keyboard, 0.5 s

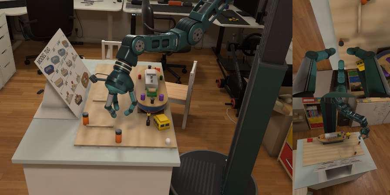R -65 567 858, 0 100 0, 59 0 80, 36, tips 0 -26 152, 23 13 152, -23 13 152. Base. Camera 716, 3 51 86, 100 -6 0

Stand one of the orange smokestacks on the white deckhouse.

> f49
